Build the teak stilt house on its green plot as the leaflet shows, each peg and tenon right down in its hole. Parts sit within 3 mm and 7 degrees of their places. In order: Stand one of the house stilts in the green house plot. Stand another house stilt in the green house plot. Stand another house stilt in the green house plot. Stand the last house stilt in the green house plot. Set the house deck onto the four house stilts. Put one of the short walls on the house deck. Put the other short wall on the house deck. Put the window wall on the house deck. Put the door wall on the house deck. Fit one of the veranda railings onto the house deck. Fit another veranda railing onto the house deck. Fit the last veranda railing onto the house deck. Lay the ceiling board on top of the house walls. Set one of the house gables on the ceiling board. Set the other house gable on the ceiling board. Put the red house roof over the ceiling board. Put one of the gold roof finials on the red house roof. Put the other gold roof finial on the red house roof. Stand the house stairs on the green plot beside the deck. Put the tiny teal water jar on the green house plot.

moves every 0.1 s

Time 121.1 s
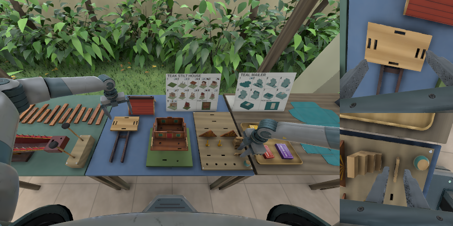C551 R606686320500600500500500400032e657571270 L416667380500600500594500534128e372565316 E500550

R501522499e494508511
R501521500
R500513500
hold
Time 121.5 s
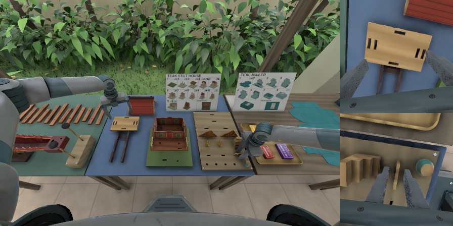C551 R606692320500600500500500400032e655574272 L416667380500600500594500534128e372565315 E500550

hold
R500499499500500500468
hold
R500499499
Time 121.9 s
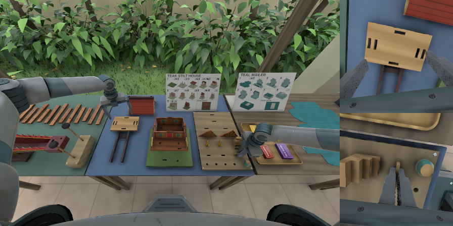C551 R606693320500600500500500400005e655574272 L416667380500600500594500534128e372565316 E500550

hold
R499499499
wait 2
R499489499
R498478499
R490466499
